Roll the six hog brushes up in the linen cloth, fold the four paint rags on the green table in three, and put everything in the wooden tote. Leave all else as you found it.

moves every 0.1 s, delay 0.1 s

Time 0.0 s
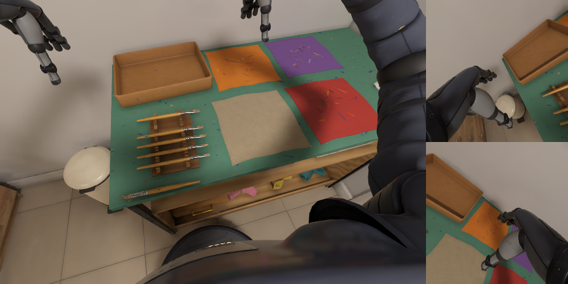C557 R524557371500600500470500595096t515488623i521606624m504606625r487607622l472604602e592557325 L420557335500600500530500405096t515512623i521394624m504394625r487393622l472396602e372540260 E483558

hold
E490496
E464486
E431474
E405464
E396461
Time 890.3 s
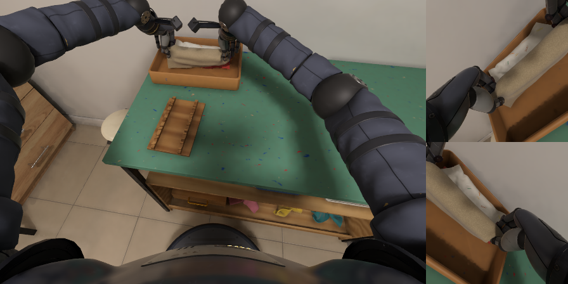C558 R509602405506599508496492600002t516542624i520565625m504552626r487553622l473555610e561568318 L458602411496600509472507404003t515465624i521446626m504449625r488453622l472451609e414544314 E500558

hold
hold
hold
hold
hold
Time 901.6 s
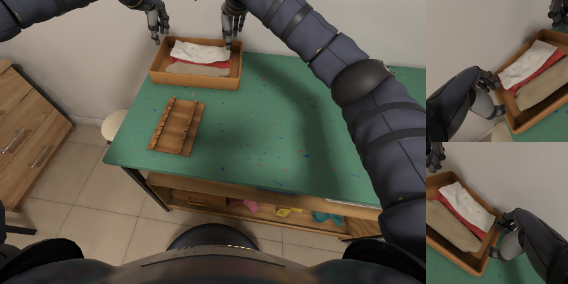C558 R509582397501600507496493600042t515518624i521576625m504575625r487575621l473578609e568561318 L456583403501600507473507404042t515482624i521424626m504425626r487424622l472422609e405534309 E500558

R516487478501498502500t500476500i500524500m500523500r500525500l500519496 L495486474501497498500t500523500i500477500m500480501r500478500l500480496
R518486472501498502500t501477499i500520500m500523500r500523500l500517494 L495485469501496498500t501521499i500479499m500477500r500479500l500481493
R518487469 L495487467t500516498m500483499l500489495
R517489468500499501500t500493499i500506499r500507499l500507496 L495489466500498499500i500493498r500491499l500494497
R515490466 L498491464e479492479
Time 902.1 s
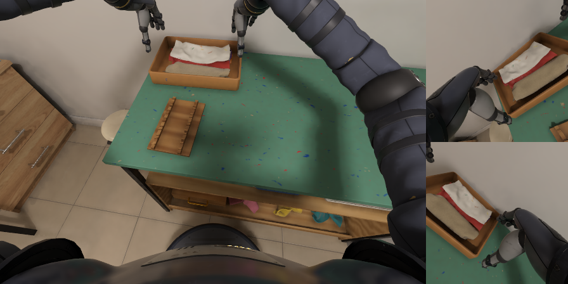C558 R517576384498600509493491599096t515490624i521603625m504604626r487605622l472601604e582563314 L453576389503600509478509403095t515508624i521398625m504397626r487398622l472398603e394528300 E500558

R513492465500500500500 L501492464l500499499e483491481
R512494465 L506493465500500500500e487493484
R510495467500500500500e519499491 L509494467e489495487
R508497471 L510497471500500500500e493496491
R506498475 L511498476e496496494
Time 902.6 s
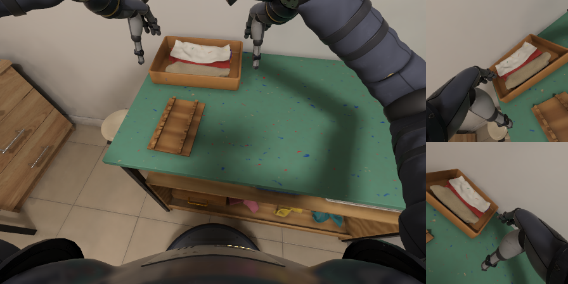C558 R525572366497599511493489599096t515488623i521606624m504606626r487607621l472604602e594564309 L455572370504599510480510403096t515512623i521394624m504394625r487394621l472399604e385524290 E500558

R503499480 L509499481e498497496
R502499485500500499500 L507499485e499497497
R501500491 L504500492
hold
L501500500
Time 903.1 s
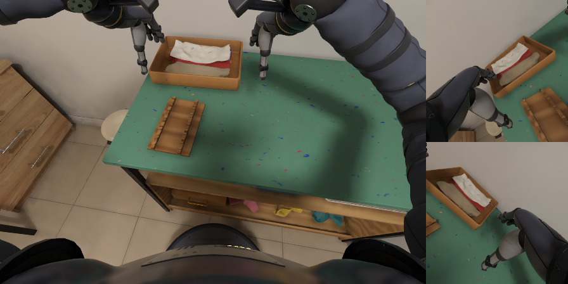C558 R527571356497599511493488599096t515488623i521606624m504606626r487607621l472604602e598564306 L459571360504599510480511403096t515512623i521394624m504394625r487394621l473399604e383522288 E500558

hold
hold
hold
hold
hold
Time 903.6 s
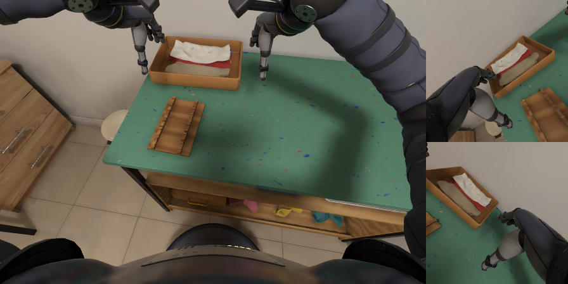C558 R527571356498599511493489599096t515488623i521606624m504606626r487607621l472604602e598564306 L459571360504599510480510403096t515512623i521394624m504394625r487394621l473399604e384522288 E500558

hold
hold
hold
hold
hold
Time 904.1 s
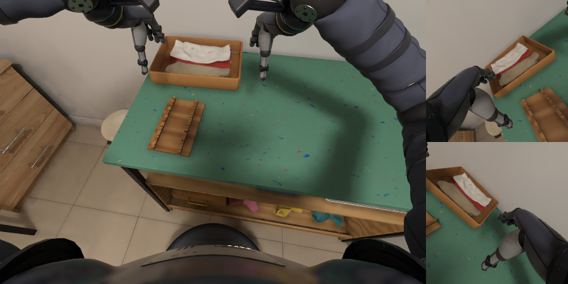C558 R527571356498599511493489599096t515488623i521606624m504606626r487607621l472604602e598564306 L459571360504599510480510403096t515512623i521394624m504394625r487394621l472399604e384522288 E500558

done
